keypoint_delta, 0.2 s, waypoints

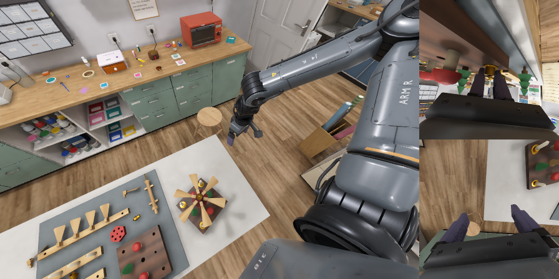R 131 564 351, 0 100 0, -72 0 -69, 94. L -329 798 -246, -74 64 22, -29 0 -96, 22. Base. Camera 861, 0 86 51, 100 0 0

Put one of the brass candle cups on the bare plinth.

R500500500 L501501500496499488503500512 B500500500
